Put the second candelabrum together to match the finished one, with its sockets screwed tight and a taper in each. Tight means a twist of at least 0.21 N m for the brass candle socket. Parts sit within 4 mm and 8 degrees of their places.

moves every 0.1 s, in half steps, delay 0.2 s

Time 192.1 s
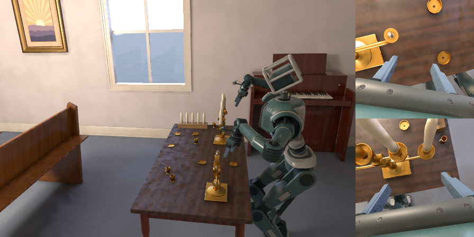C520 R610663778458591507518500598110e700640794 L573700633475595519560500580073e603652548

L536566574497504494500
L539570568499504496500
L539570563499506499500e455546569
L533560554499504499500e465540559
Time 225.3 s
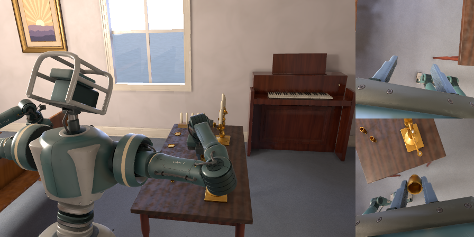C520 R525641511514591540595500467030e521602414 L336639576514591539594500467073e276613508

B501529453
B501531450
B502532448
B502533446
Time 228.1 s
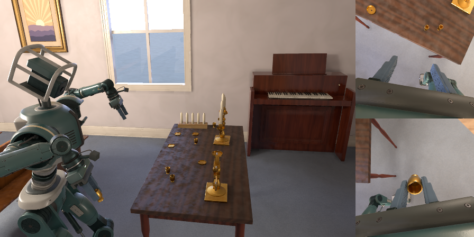C520 R426641452542591501502500400030e334602422 L422639652542591500502500400073e337613684

B500520468
B500518471
B500516475
B501513479
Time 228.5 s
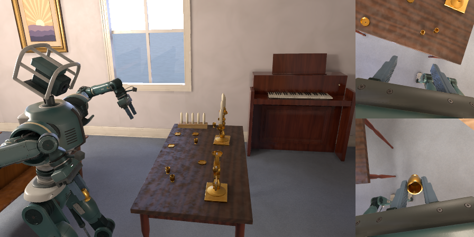C520 R414641454542591496490500400030e321602433 L434639653542591495490500401073e351613693

B501510482
B500508486
B500506491
B500504495
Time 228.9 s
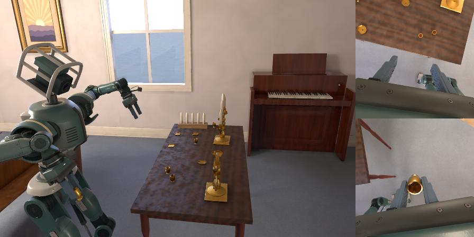C520 R409641455542591494485500401030e314602439 L439639652541591493485500401073e359613698

hold
hold
hold
hold
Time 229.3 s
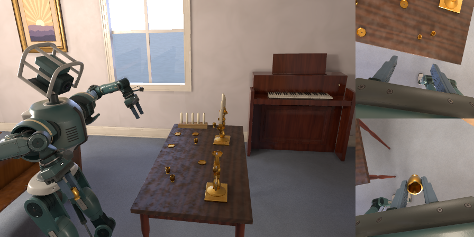C520 R408641456542591493484500401030e313602441 L440639653541591493483500401073e360613699

hold
hold
B502503503
B504507507
B506511511
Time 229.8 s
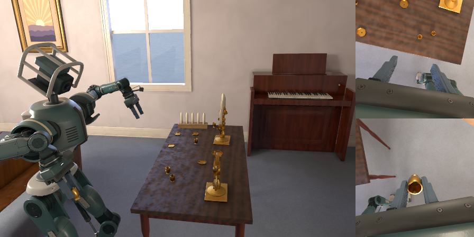C520 R408641456542591493484500401030e314602441 L440639653541591493484500401073e360613699

B508515514
B511519517
B513523521
B514526524
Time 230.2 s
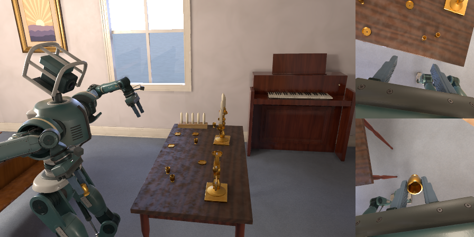C520 R417641464542591495488500401030e324602445 L441639663542591495488500401073e359613705

B515529527
B517531529
B518533531
B519535533
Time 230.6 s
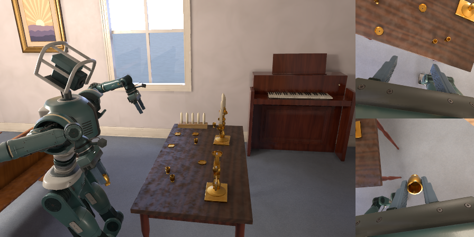C520 R437641485542591499498500400030e342602455 L441639684542591499497500400073e356613717

B519537534
B520538535
B520538536
B520538536
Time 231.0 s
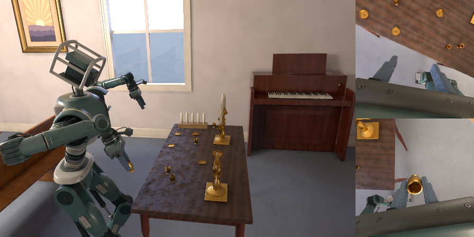C520 R453641506542591503507500400030e365602470 L440639706542591502506500400073e351613732

B520538535
B520537534
B519536534
B518534532
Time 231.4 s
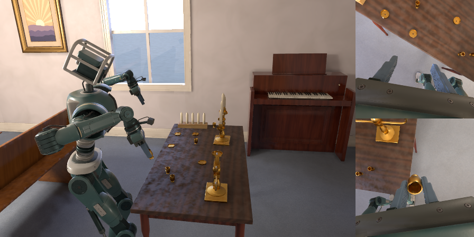C520 R472641537542591508519500402030e386602488 L435639733541591507519500402073e344613747

B517532530
B516530527
B515527525
B513523522
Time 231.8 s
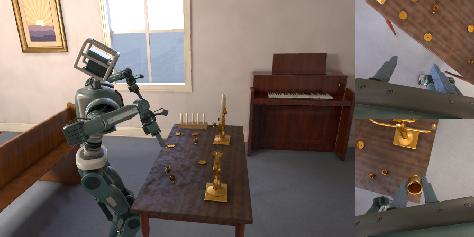C520 R483641559541591511527500404030e403602505 L429639751541591511526500404073e337613759

B511520519
B509516515
B507512512
B504508508
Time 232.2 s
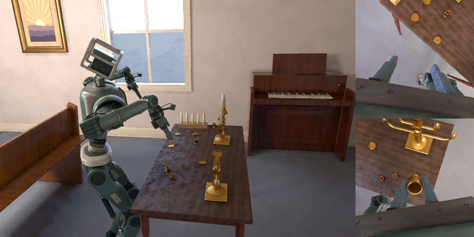C520 R489641575540591514532500405030e413602517 L424639764540591513532499405073e332613766

B502505504
hold
hold
hold
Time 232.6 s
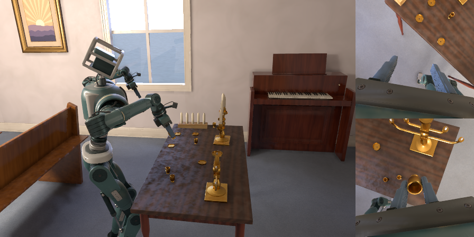C520 R491641579540591514534500406030e416602520 L423639767540591514534500406073e331613768

R511504500500496503500
R525508500497490506500
R545516501496480510500
R562520501493474513500
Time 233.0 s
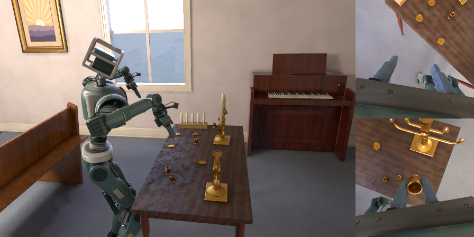C520 R495642579536592515539500408030e419603520 L423639767540591514534500406073e331613768

R572524503491470514500
R575524503491470514500
R575526500490470513500
R576524498489470511500
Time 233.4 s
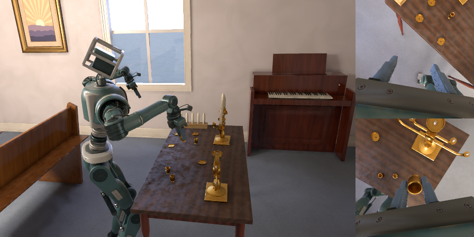C520 R511648579522596516559500419030e439610524 L423639767540591514534500406073e331613768

R576524498489468511500
R576524498487468513500
R576524498486470511500
R576522498486470508500
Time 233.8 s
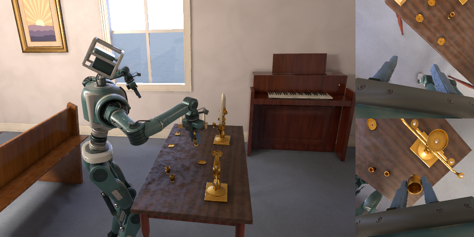C520 R527653579508599512577501436030e459619534 L423639767540591514534500406073e331613768

R575520497484470507500
R572520497486472505500
R554514498489478503500
R534506498493486501500
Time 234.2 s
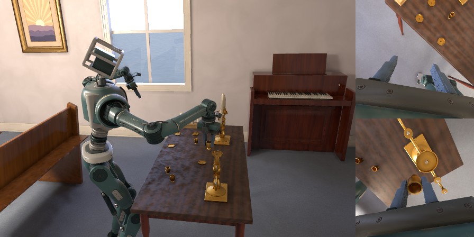C520 R541658578501600504588501452030e474623549 L423639767540591514534500406073e331613768

R517500497494494500500
hold
hold
hold
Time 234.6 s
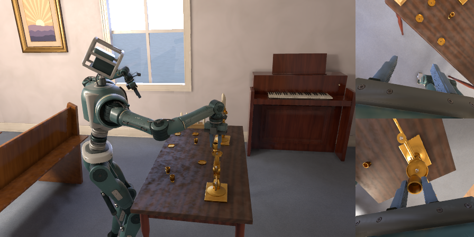C520 R546659578500600499591500458030e478623554 L423639767540591514534500406073e331613768

R507506502
R514514506
R514518506
R510518504
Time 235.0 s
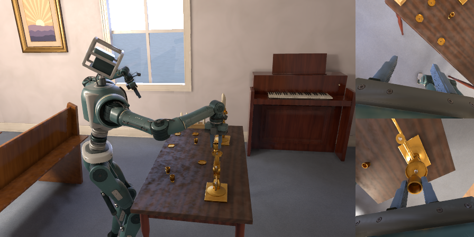C520 R547661578500600500590500457030e479623555 L423639767540591514534500406073e331613768

R504510501
R501502501
hold
hold
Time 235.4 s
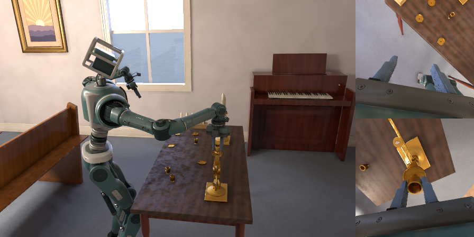C520 R549663579500600499590500457030e479624556 L423639767540591514534500406073e331613768

hold
R500500500
R500502503
R500504503
R500506500500498500500
R500508500
R500508500
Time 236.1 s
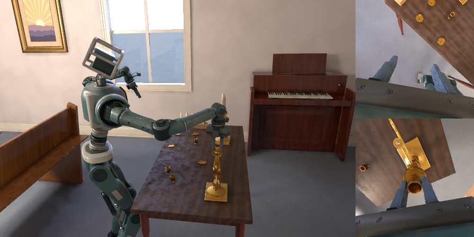C520 R549664579500600499591500458030e479624556 L423639767540591514534500406073e331613768

R500504500
R500500500
R501500501
hold
hold
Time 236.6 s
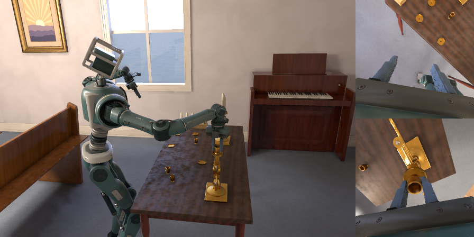C520 R549665579500600499591500458030e479624556 L423639767540591514534500406073e331613768

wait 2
R501500501501528499500
R501500501501558499500
R501500501500582500500
R501500501499600499500
R501500501500608497500
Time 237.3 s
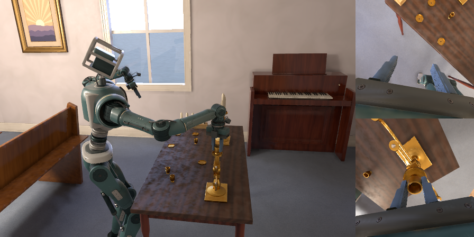C520 R549665579499600500575500434030e479625557 L423639767540591514534500406073e331613768

R501500501499608499500
R503500500497608497500
R503500500497610497500
R503500500497610497500
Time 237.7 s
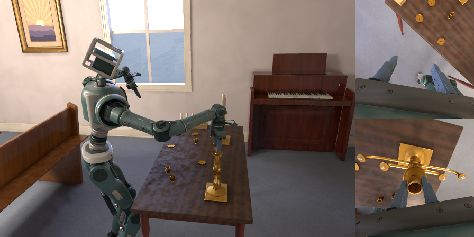C520 R549665579499600501504501400030e479626557 L423639767540591514534500406073e331613768

R503500500496608499500
R503500500496610499500
R503500500496610499500
R501500501497610500500
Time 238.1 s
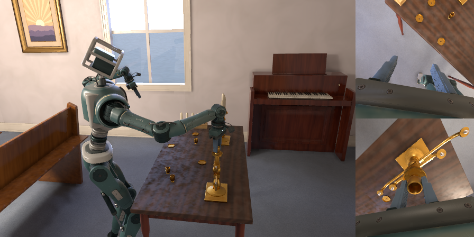C520 R549665579500600501429501430030e479627557 L423639767540591514534500406073e331613768

R501500501497610500500
R501500501497608500500
R501500501497606500500
R501500501497594500500
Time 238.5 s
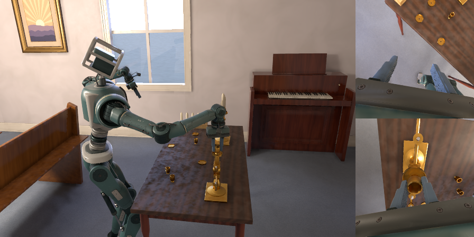C520 R549665579500600501401500516030e479629558 L423639767540591514534500406073e331613768

R501500501497580500500
R501500501497570500500
R501500501500562500500
R501500501500538500500
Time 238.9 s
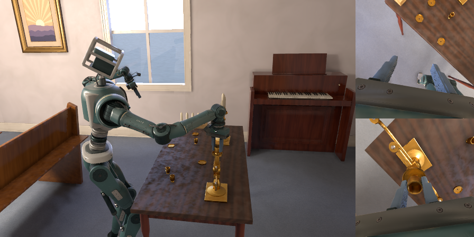C520 R549665579500600500430500572030e480630559 L423639767540591514534500406073e331613768

hold
hold
R503500500500500500510
R503500500500494500500
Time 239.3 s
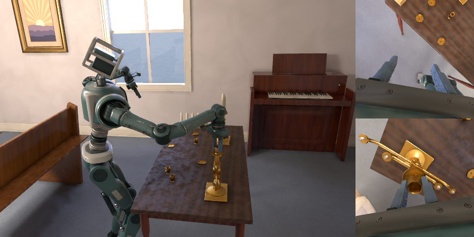C520 R549665579500600500444500583030e480631559 L423639767540591514534500406073e331613768

R503500500500472500500
R499500499500446500500
R499500499500418500500
R500500500500400500500
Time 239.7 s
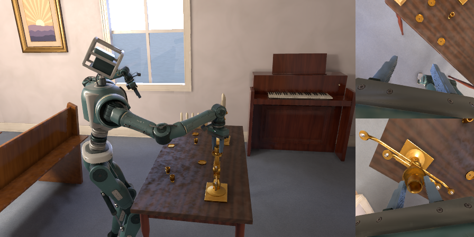C520 R549665579500600500432500574040e480630559 L423639767540591514534500406073e331613768

R501500499501394501500
R500500500501390501500
R500500500500390500500
R500498500500390500500
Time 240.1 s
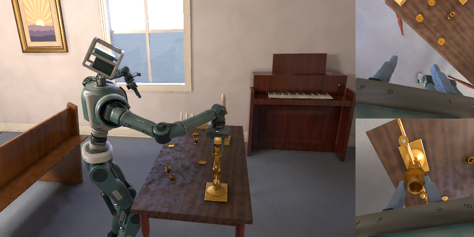C520 R549665579500600500400500508040e480628558 L423639767540591514534500406073e331613768

R500500500501390501500
R500500500501392501500
R500500500501392501500
R499500499500390500500
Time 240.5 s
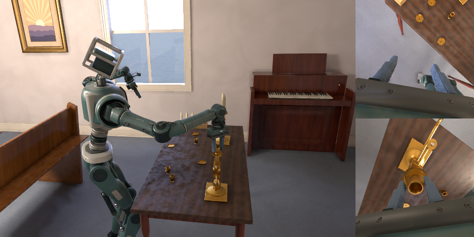C520 R549665579500600500435500424040e480626557 L423639767540591514534500406073e331613768

R499500499500390500500
R500500500501392501500
R501500501501392501500
R501500501501392501500
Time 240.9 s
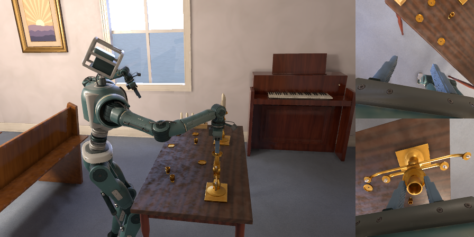C520 R549665579500600500502500400040e479625556 L423639767540591514534500406073e331613768

R500500500501390501500
R499500499501390501500
R500500500501390501500
R500500500501392501500
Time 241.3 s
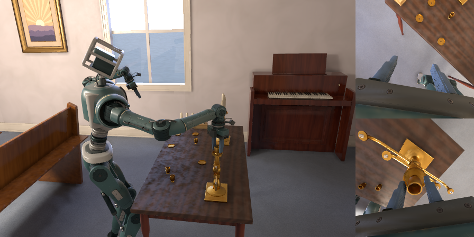C520 R549665579500600500582500442040e479624556 L423639767540591514534500406073e331613768

R500500500501392501500
R500500500501390501500
R501500499501390501500
R501500499503392500500
